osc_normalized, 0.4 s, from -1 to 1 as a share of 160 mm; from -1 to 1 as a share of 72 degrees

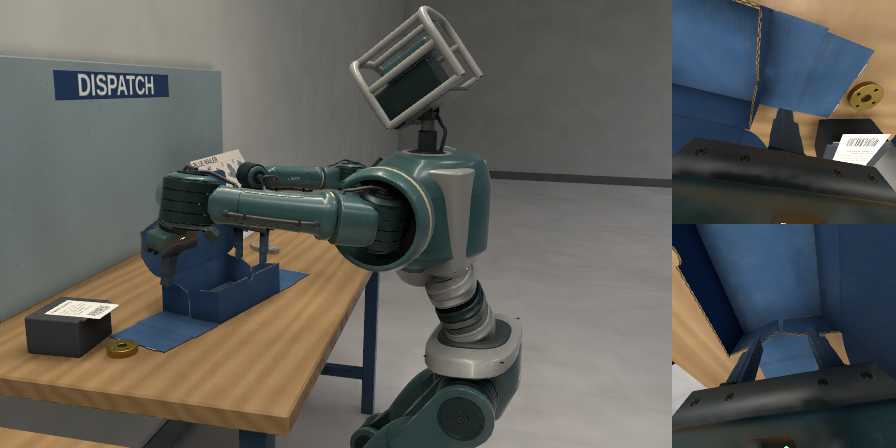R 496 -96 84, 2 1 -100, 100 -8 2, 63. L 532 188 99, 21 -1 -98, 3 100 0, 0. Base. Camera -275 1167 515, 38 -90 -23, -92 -40 2

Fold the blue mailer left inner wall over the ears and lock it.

[0.000, 0.000, 0.000, 0.000, 0.000, 0.000, -0.17, -0.129, 0.532, -0.100, 0.004, 0.112, -0.019, 1.00, 0.000, 0.000, 0.000]
